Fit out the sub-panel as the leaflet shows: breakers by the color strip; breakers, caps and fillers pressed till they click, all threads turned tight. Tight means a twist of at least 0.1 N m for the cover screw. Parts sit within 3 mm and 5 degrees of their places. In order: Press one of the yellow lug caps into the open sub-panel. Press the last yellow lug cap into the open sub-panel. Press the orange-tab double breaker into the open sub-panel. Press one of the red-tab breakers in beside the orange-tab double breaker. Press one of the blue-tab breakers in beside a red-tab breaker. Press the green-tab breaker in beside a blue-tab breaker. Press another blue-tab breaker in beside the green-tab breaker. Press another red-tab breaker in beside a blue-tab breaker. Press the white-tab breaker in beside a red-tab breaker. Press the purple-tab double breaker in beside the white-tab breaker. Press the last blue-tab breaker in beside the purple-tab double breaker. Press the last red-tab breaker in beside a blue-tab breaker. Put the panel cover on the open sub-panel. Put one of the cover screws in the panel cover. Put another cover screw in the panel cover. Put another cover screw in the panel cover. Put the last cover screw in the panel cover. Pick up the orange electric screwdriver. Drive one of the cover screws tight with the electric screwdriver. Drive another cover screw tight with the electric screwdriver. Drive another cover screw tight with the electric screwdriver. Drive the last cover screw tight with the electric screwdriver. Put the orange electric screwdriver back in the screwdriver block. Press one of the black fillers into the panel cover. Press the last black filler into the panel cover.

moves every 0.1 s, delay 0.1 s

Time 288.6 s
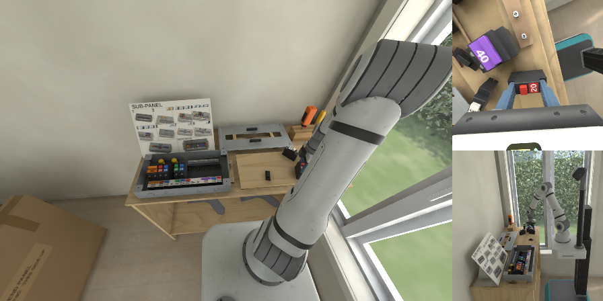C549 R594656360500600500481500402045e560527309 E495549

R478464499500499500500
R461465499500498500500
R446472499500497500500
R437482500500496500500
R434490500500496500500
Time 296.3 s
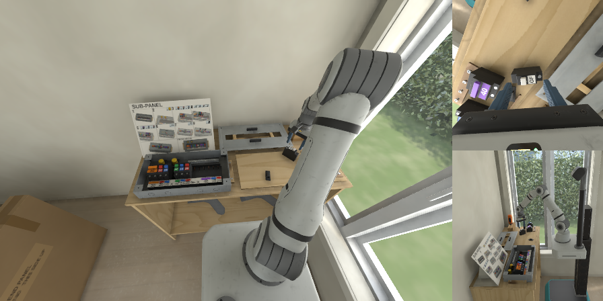C549 R591647389500600500431500572060e558532321 E495549

R500501500500500500495
R501505500
R502511500500499500500
R502517500
R502520500500499500500
R501518500
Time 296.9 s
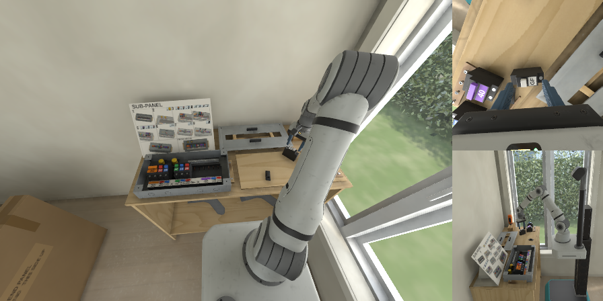C549 R591652389500600500430500572055e560534323 E495549

R500514500
R500508500
hold
hold
R500500499500500500477
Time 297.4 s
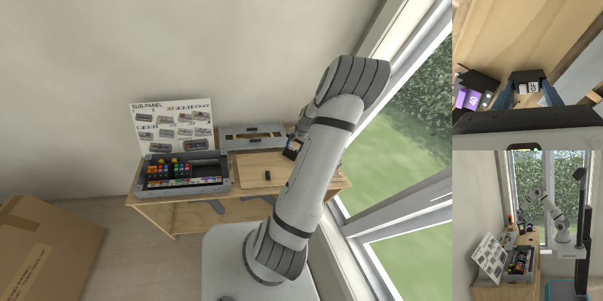C549 R592658389500600500430500571055e561537326 E495549

hold
hold
hold
hold
hold
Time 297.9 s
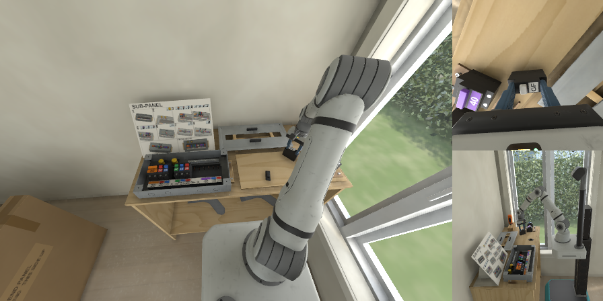C549 R592658389500600500430500571045e561536326 E495549

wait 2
R499494500
R498486500500499500500
R492473499500496500500
R484463496500491500500
R467462492500483500500
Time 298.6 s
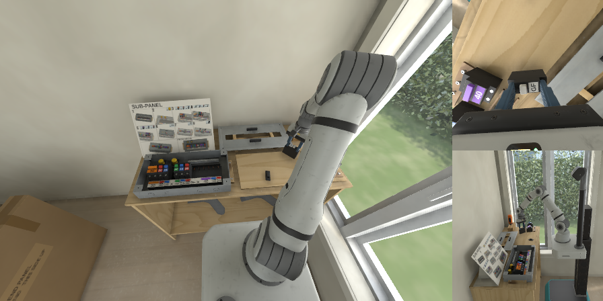C549 R589650388500600500427500568045e559534323 E495549

R452468489500475500500
R442480487500469500500
R437490486500466501500
R436497486499466501500
R435499486499466501500
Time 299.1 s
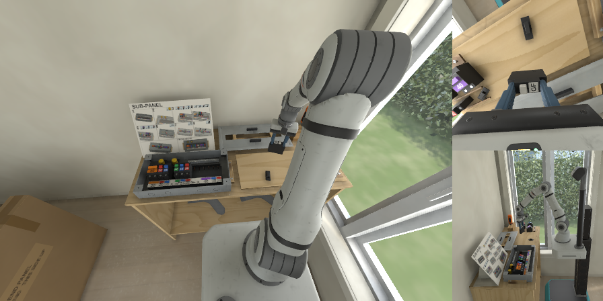C549 R562638382500600500403500524045e545524310 E495549

R435500486500465501500
R436500486500465501500
R436500486500465501500
R435501486500465501500
R435500486500466501500
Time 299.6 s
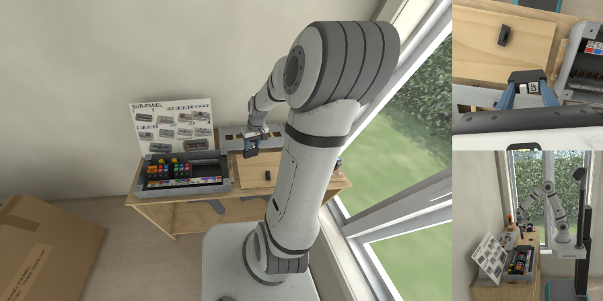C549 R527638375500600500408500462045e533521303 E495549

R435500486500466500500
R435500486499465500500
R435500486499465501500
R435500487499465501500
R435501487500465501500
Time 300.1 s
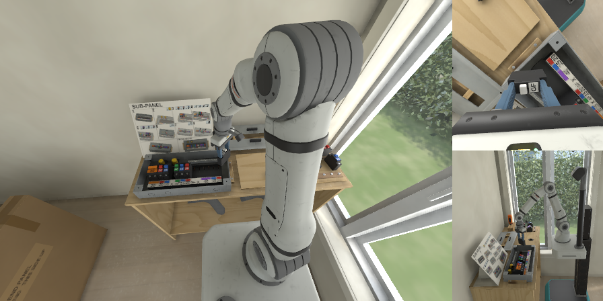C549 R493638368501600500448500415045e522520301 E495549

R435502487500466501500
R437504487500467501500
R448513490500472501500
R462523492500480501500
R479523496499489501500
